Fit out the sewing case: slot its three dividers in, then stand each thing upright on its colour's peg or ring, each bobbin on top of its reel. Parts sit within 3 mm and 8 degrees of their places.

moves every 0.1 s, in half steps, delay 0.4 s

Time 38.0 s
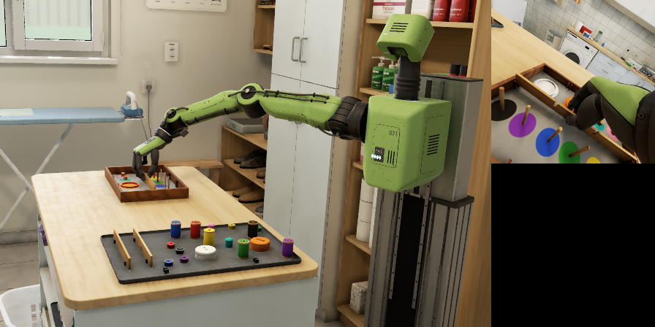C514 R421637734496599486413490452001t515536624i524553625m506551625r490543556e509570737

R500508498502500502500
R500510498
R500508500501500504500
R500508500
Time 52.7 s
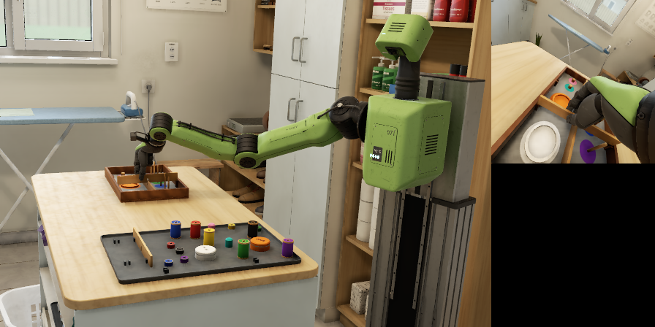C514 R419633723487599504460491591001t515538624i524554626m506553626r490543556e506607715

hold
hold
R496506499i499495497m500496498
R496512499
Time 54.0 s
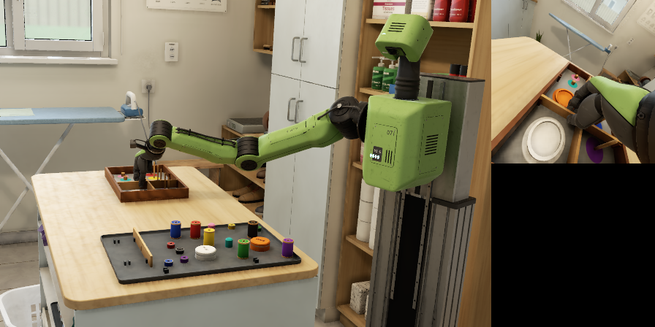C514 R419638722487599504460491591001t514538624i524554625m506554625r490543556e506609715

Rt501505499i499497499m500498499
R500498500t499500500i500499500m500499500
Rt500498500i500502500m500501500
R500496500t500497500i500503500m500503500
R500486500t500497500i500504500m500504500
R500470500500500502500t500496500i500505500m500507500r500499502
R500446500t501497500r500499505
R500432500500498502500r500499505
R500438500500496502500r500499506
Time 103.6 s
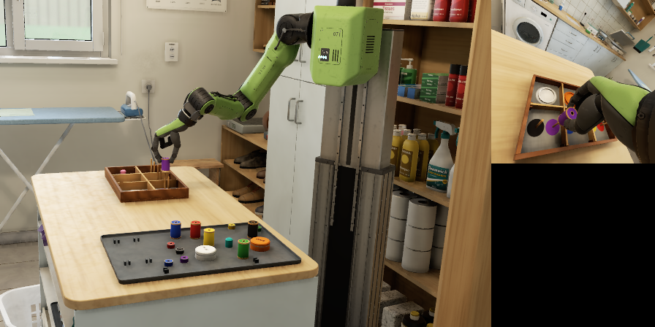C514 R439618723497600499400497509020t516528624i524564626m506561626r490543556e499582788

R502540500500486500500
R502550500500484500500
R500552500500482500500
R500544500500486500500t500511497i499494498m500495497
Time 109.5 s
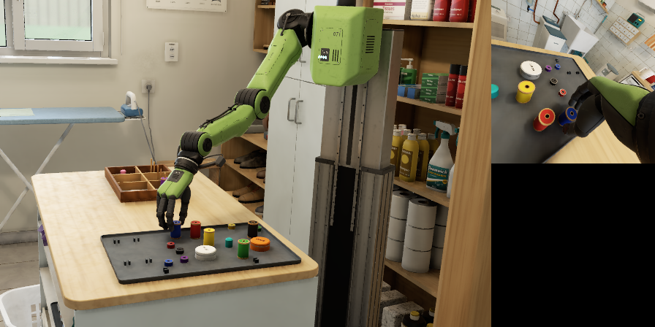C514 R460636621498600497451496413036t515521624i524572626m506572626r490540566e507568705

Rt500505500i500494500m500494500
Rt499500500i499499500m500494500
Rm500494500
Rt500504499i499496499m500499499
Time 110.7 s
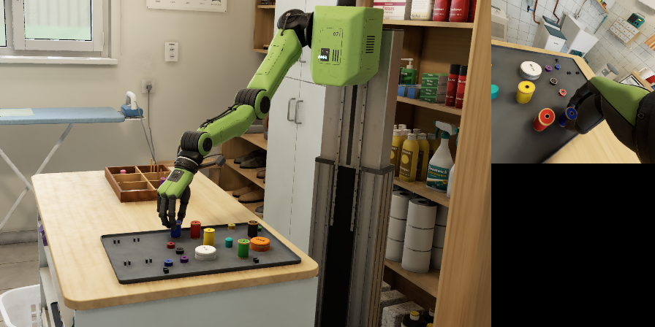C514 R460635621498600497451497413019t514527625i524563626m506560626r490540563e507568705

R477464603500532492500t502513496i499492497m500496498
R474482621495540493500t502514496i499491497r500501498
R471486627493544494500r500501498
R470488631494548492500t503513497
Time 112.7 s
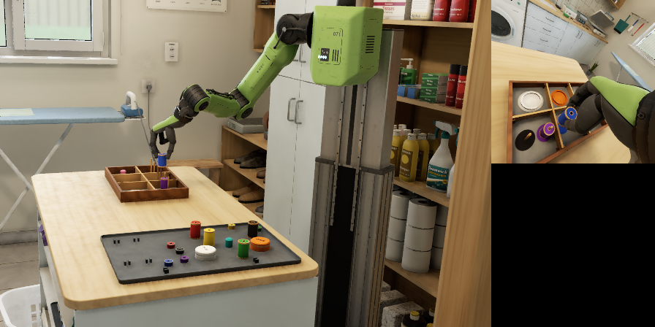C514 R435616731497600499407498537019t515528624i524563626m506560625r490543555e496580786

Rt503510498r500500501
Rm500498499
hold
hold
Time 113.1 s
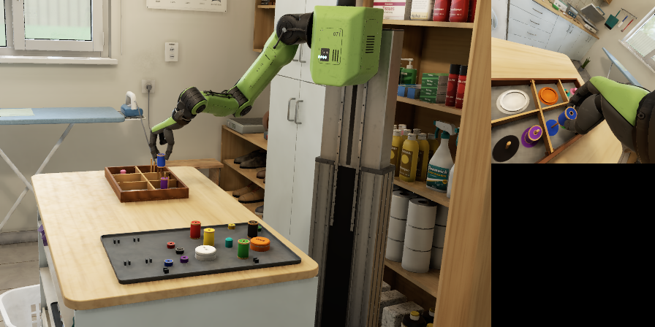C514 R434618736497600502410496543019t515527625i524563626m506560625r490543555e495578789

hold
hold
hold
hold
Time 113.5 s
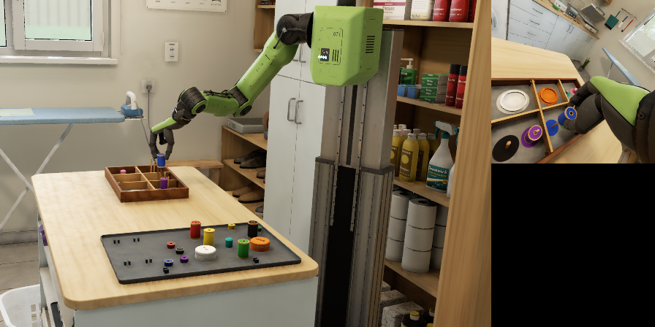C514 R434618736497600502410496543019t516527625i524563626m506560625r490543556e495578789

R502500498498500502500
R502502500495502503500
R502506502495502503500
R502508502495500503500
R500512500498496502500
R500516498500490500500
R500528498500484500500
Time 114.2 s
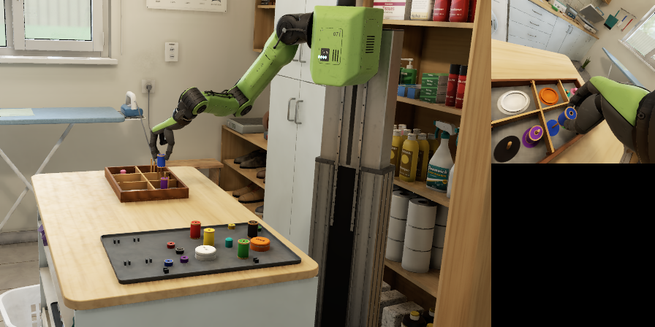C514 R434618736496600500410496544019t516527625i524563626m506560625r490543556e495578790

R500540500500476500500
R500550500500472500500
R500550500500472500500
R500542498500476500500
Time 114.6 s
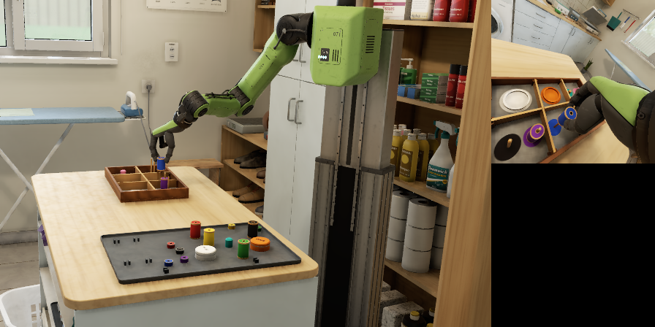C514 R434621736495600499408496539019t516527625i524563626m506560625r490543556e496578792

R500528498500484500500
R500514498498492502500t501510498
hold
R500500500500500500500
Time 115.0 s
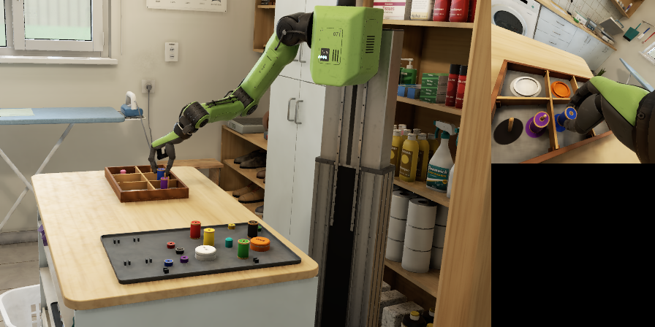C514 R434632736496600498402496520019t516527625i524563626m506560625r490543556e500578796

hold
Rt502507498i499494498m500499499
Rt501503500i500498500m500499500
R500498498t500499500i500501500m500501500
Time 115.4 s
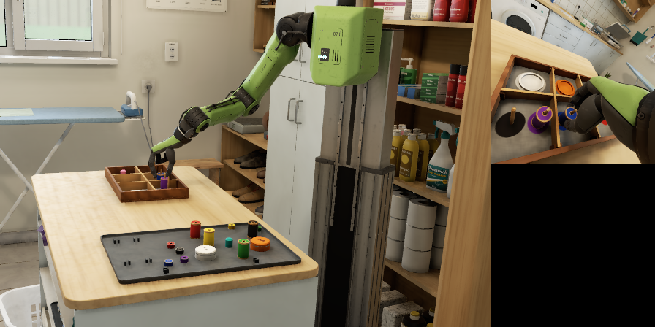C514 R434634736495600497401496515019t515527625i524563626m506560625r490543556e501578797

Rt500498500i500502500m500502500
Rt500497500i500503500m500504500
Rt500496500i500504500m500505500
Rt500495500i500508500m500509500r500498504
Rt500498500i499505499r500499505
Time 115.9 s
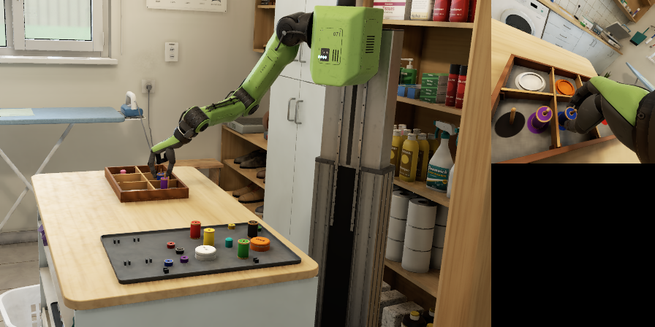C514 R434634736495600497401496515021t515526625i524564627m506561626r490543556e501579797

Rr500499505
Rr500499506
R500496500
R500484500e500484502
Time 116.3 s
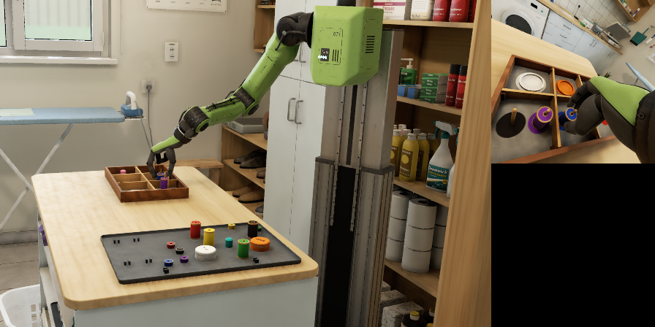C514 R434634736495600497401496515030t514522625i524569626m506567626r490542557e501579797

R502468500e500468502
R502456500e500456502
R500450502e498454502
R500450502e498454502
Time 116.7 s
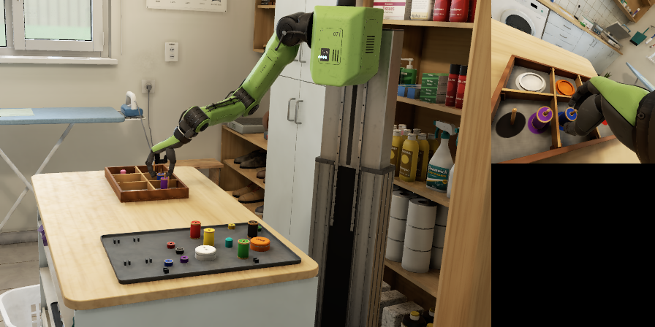C514 R434634736495600497401496515035t514522625i523572625m506571625r490540565e501578797

R500460500e500456500
R500476500e502472498
hold
hold
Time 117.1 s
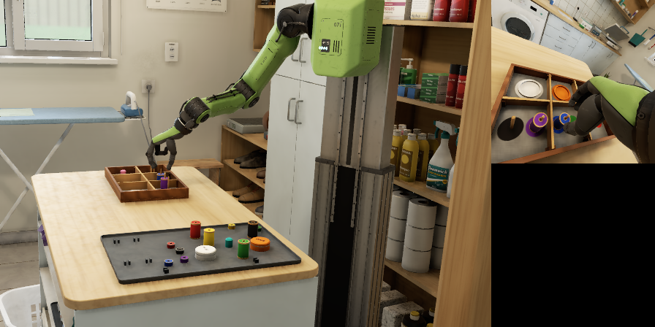C514 R434625736495600497401496515035t514522625i523572625m506571625r490540565e501570797

hold
hold
hold
B499500506
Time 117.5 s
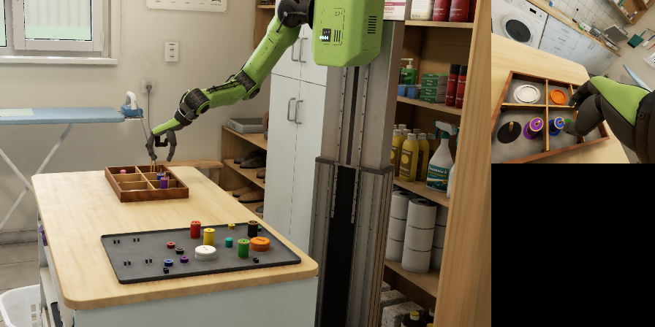C514 R434620736495600497401496515035t514522625i523572625m506571625r490540565e501564797

B498500519
B497500535
R500500498 B495500548
R501500496 B494500559
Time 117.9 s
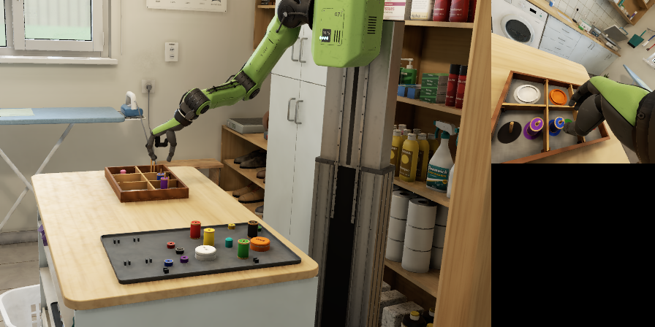C514 R434620736495600497401496515035t514522625i523572625m506571625r490540565e501564797

R501498496500498500500 B493500567
B492500571
B492500573
B493500572
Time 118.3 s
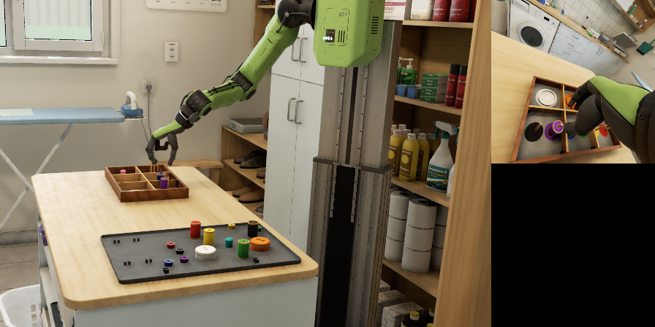C514 R437620720496600497400496504035t514522625i523572625m506571625r490540565e498564790

B493500567
B494500559
B495500549
R500500502 B496500536
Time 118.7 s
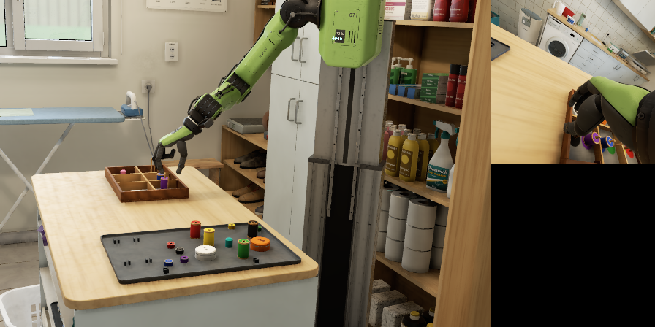C514 R449620692496600496402496481035t515522625i523572625m506571625r490540565e493564774

B497500521
B501500507
R499500504500502500500 B510500500
B524500498
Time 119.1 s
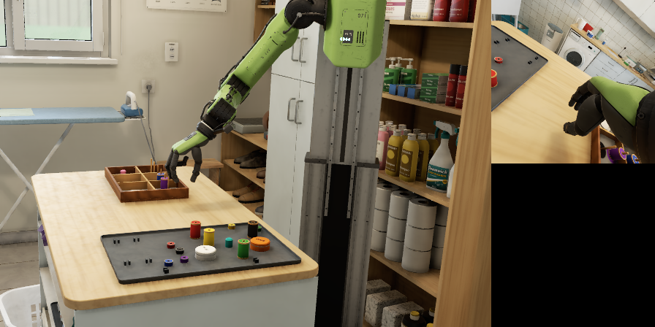C514 R462620672497600495406496465035t515522625i523572625m506571625r490540565e492564759

B539500497
B550500497
B557500497
B559500497
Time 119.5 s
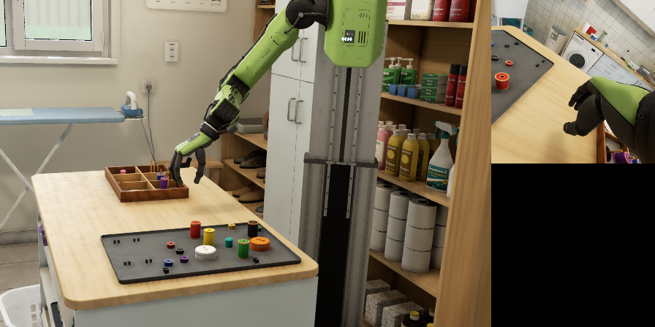C514 R463619668497600495407496464035t514522625i523572625m506571625r490540565e491564755

B556499497
B549499498
B539500500
B526500502
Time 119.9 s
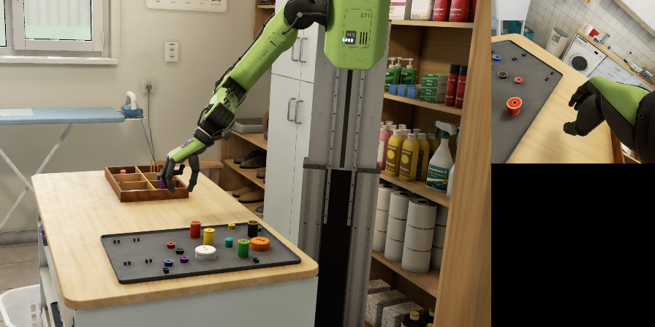C514 R460620646497600495407496464035t514522625i523572625m506571625r490540565e489564735

hold
hold
hold
R501498504
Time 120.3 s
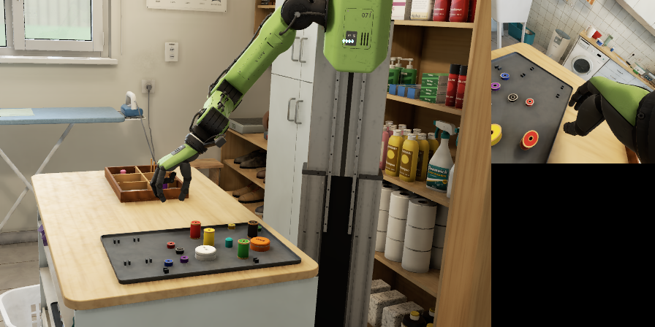C514 R457620626497600496407496465035t515522625i523572625m506571625r490540565e486564714

hold
hold
R510500484498496498500t500493500i500507500m500508500
R523500472497488497500t500487500i500514500m500514500
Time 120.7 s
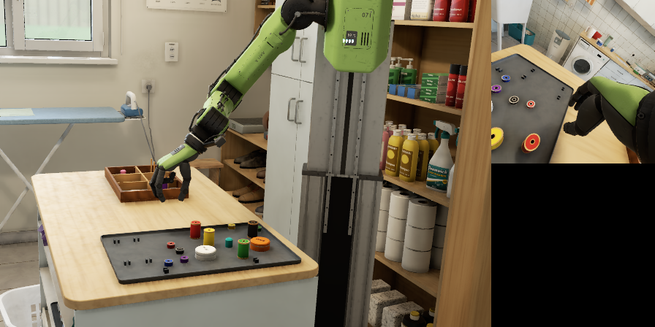C514 R457619627497600495407496465035t514522625i523572625m506571625r490540565e486564712

R541502448497474497500
R557506423498460500500
R567510402502448502500
R571516397503442507500
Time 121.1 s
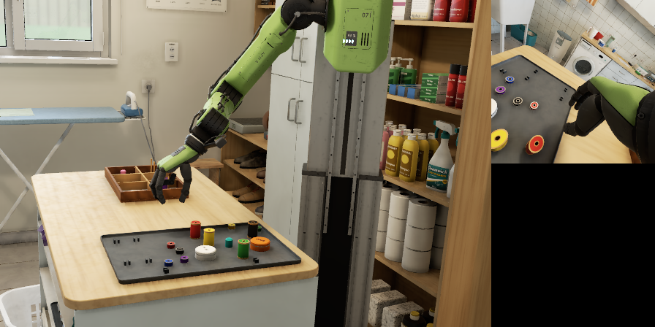C514 R459620624498600495407496462042t514519625i523575626m506576626r490540565e487564711

R569522403502446509500
R562526418501456506500
R544530442502472502500
R524530466504486501500
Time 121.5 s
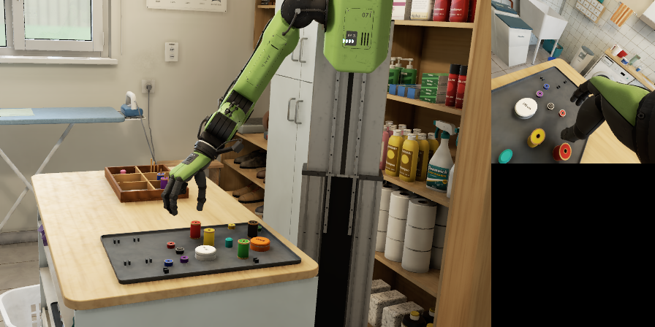C514 R471621607499600494424496435061t514509625i523585625m506585625r490540565e495571702

R509518486
R502506498
R502500502
hold
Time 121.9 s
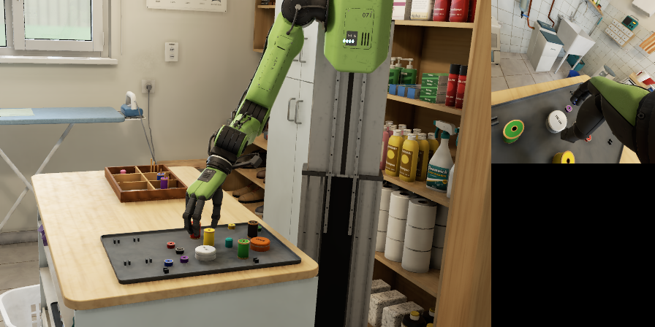C514 R482627591497600496445495417062t514509625i523585625m506585625r490540565e507576688

R502500500500500500500
hold
hold
hold
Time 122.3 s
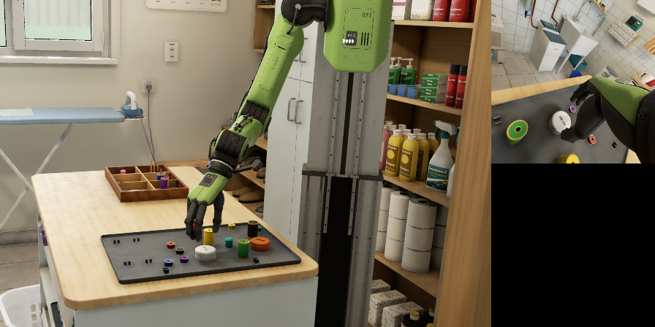C514 R483629590497600496446496416062t514509625i523585625m506585625r490540565e509576686

R500498500
R500500500
R498510500
R498524500
R498538498500498498500
R500544498
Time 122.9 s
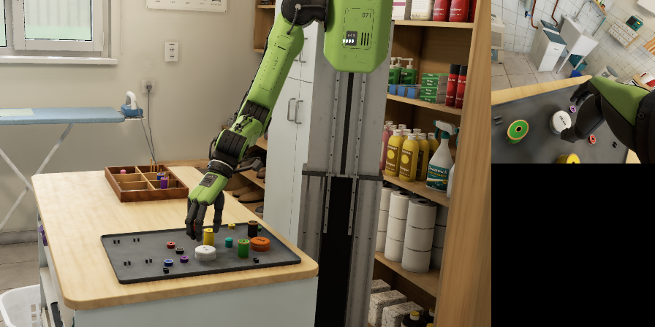C514 R483629590497600497446496416062t514509625i523585625m506585625r490540565e509576686

R500538500
R500526500500498500500
hold
R500502502
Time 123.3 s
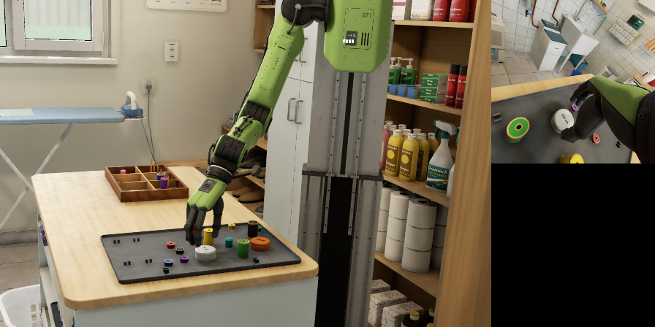C514 R483634590498600497446496416062t514509625i523585625m506585625r490540565e509576685

hold
hold
Rt501503500i500496500m500496500
Rt501504500i500495500m500495500
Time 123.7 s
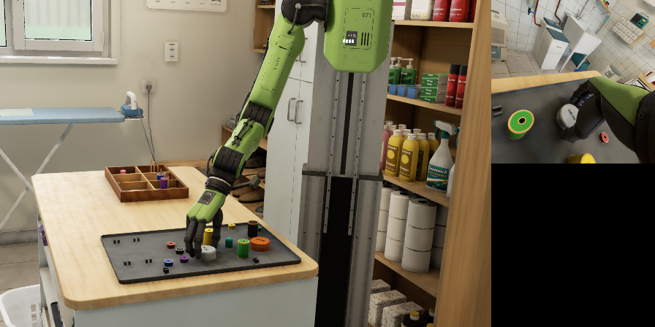C514 R483640590498600497447497415062t514509625i523585625m506585625r490540565e511576683

Rm500495500
Rt500503500i500495500m500495500
Rt500503500i500495500m500495500
Rt500503500i500495500m500495500
Rt500504500i500495500m500495500
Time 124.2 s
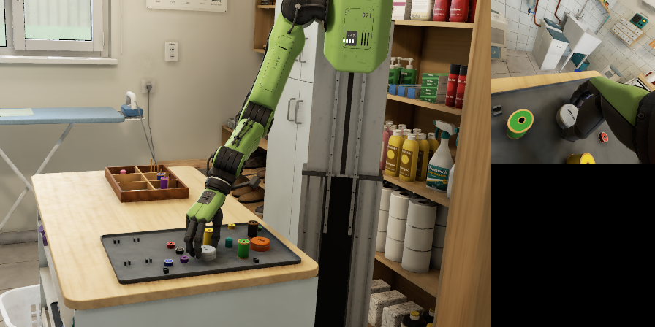C514 R483640590498600497447496415057t515511625i523582625m506582626r490540565e510576684

Rt500504500i500495500m500495500
Rt500500499i501500500m500494500
Rt500505499i500498499m500498499
Rt501512498i500496499m500497498r500500498
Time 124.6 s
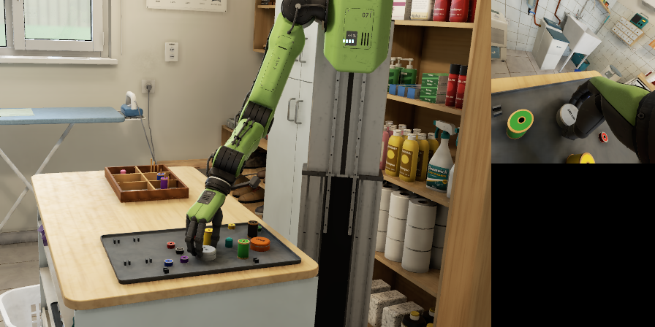C514 R483640590498600497447496415047t515514625i523577626m506576625r490540565e510576684

Rt501518498i499493499m500495498r500500497
R500496500t501516498
R500480498500502500500i499492499m500492498r500500497
R498462502500502502500i499491499r500500497
